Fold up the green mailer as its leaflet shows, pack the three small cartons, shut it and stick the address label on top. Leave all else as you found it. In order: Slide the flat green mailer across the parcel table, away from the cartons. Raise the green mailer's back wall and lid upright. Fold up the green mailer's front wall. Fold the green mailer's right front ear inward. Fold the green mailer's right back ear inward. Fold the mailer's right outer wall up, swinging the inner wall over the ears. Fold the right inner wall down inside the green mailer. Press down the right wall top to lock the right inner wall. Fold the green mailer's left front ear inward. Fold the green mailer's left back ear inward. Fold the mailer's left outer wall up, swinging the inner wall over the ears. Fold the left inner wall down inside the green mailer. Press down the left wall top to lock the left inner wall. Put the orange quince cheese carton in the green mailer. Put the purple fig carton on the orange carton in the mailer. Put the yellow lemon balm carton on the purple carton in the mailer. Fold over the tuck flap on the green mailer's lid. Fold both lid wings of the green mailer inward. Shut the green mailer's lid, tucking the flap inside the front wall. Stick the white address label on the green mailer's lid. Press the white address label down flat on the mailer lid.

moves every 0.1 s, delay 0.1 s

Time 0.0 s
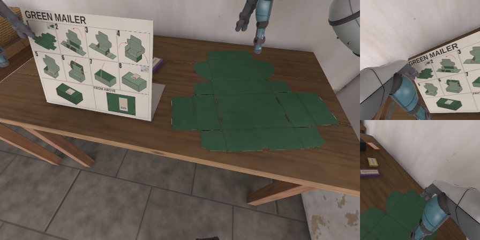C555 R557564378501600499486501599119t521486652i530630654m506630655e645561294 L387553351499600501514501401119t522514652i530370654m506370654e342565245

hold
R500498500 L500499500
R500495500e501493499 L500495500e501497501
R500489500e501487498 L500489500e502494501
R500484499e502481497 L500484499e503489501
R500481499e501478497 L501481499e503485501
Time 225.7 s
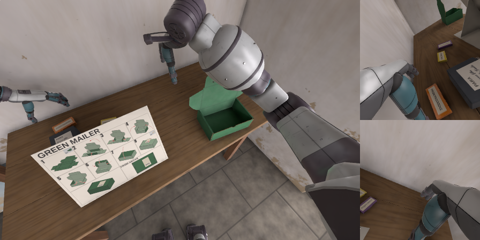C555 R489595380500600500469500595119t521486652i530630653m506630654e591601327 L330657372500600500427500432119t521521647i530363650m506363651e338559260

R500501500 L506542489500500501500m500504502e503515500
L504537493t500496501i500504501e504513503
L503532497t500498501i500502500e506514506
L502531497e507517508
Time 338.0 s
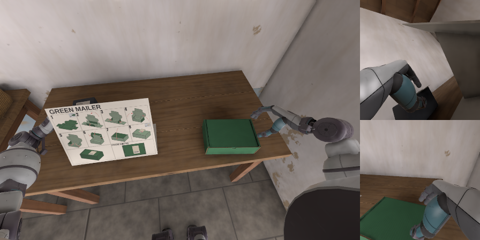C555 R591648346447584507498491600080t521508653i529608655m506608654e633625205 L361666374557553563464585461018t521469653i523415655m508446593e372628242

hold
hold
hold
L499499500
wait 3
Lt500497500i500503500
Lt500494500i500506500
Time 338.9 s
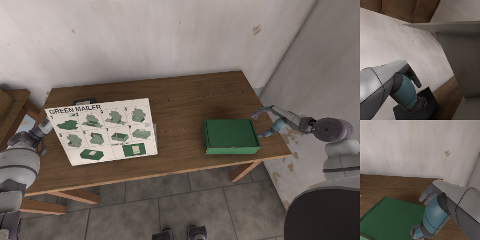C555 R591648346447584507498491600080t521508653i529608655m506608654e633625205 L360665374557553563464585461018t521469653i523415655m508446593e372628242

hold
Lt500495500i501506500
Lt500495500i501506500
Lt500495500i501506500
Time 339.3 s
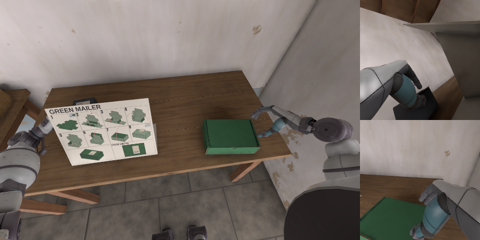C555 R591648346447584507498491600080t521508653i529608655m506608654e633625205 L360665374557553563464585461007t522462653i524423655m508446592e372628242

Lt500495500i501506500
Lt500495500i501506500
Lt499495500i500506500
Lt500495500i500501500
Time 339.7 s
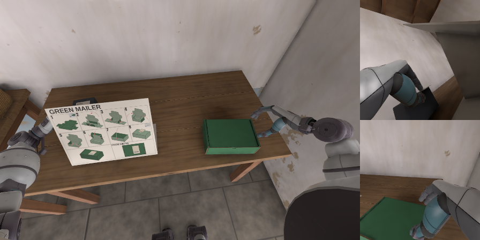C555 R591648346447584507498491600080t521508653i529608655m506608654e633625205 L360665374557553563464585461000t522456654i524428656m508446592e372628242

Lt500495500
Lt500495500
Lt500499499i501504499
Lt500496498i501509498m500500499
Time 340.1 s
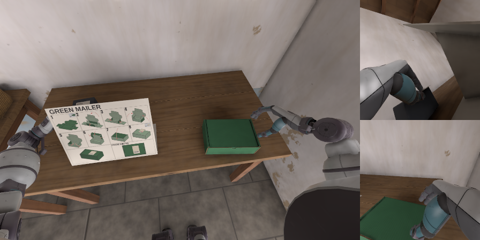C555 R591648346447584507498491600080t521508653i529608655m506608654e633625205 L360665374557553563464585461000t522452653i524428656m508446592e372628242

Lt501492497i502514496m500501496
Lt501488496i502514495
L500501500m500500496
Lm501500496
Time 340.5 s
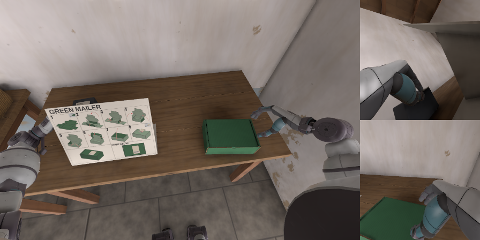C555 R591648346447584507498491600080t521508653i529608655m506608654e633625205 L360665374557553563465585461000t522451653i524430655m508446588e372628242

Lt501490497m501500496
Lm500500496
Lm500500496
Lm500500496
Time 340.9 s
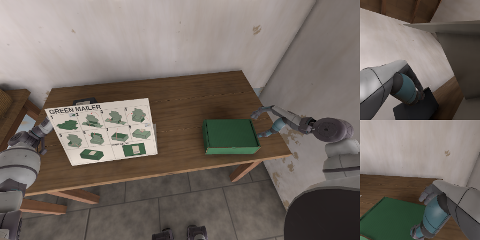C555 R591648346447584507498491600080t521508653i529608655m506608654e633625205 L360665374557553563465585461000t522450653i524430655m509446584e372628243

Lm500500496
hold
Lm500499498
hold
hold
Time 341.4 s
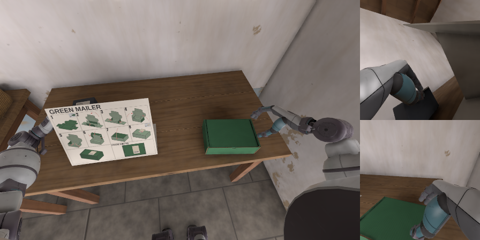C555 R591648346447584507498491600080t521508653i529608655m506608654e633625205 L360665374557553563465585461000t522450653i524430655m509445579e372628243

hold
L500497498
L501493497
L501489495
L500486493
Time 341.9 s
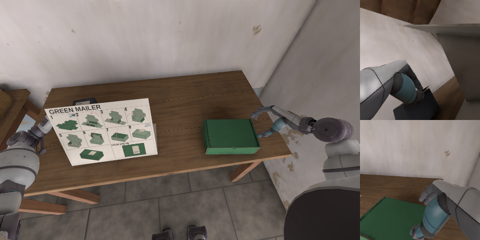C555 R591648346447584507498491600080t521508653i529608655m506608654e633625204 L361663373557553563465585461000t521449652i525433654m509445579e372628240

L498481493e491496485
L497477494e489494485
R500500500 L495474494
L493472494
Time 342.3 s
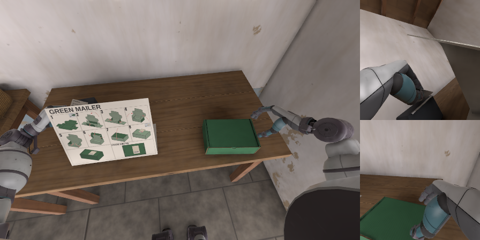C555 R591648346447584507498491600080t521508653i529608655m506608654e633625205 L360654370556553563464585460000t521449652i525433654m509445579e368626233

L491470495
L490472495
L493483497
hold
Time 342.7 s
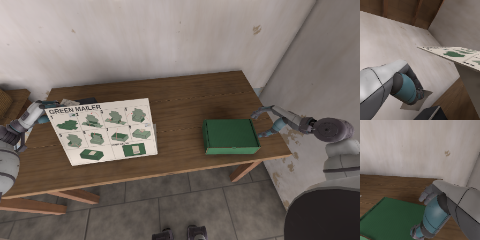C555 R591648346447584507498491600080t521508653i529608655m506608654e633625205 L356643369556553563464585461000t521449652i525433654m509445579e364623230

hold
hold
L500478500e492492494
L500455500e485486488
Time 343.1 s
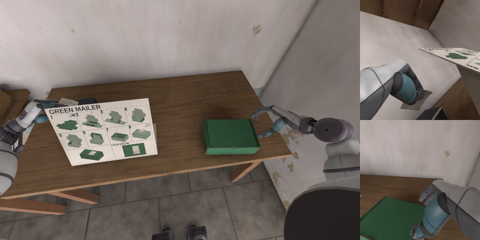C555 R591648345447584507498491600080t521508653i529608655m506608654e633624204 L356641368557553563465585460000t521449652i525433654m509445579e364622229

L500441500t503492497i501509497m500499499e481481487
L502446499e483483489
L508446500e485484490
L516449501500501499500e488486491
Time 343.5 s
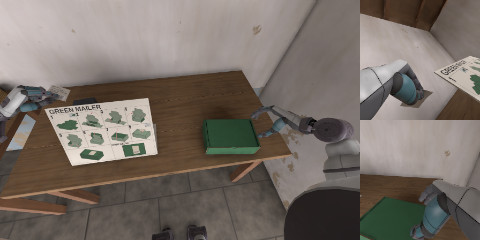C555 R591648346447584507498491600080t521508653i529608655m506608654e633625205 L357618369556553563464584460000t521449652i525434654m509444578e356615224

L530459501499501499500e492491491
L542470502499502499500e497497492
L552484502499502499500e501502493
L555492503500502499500e504505496
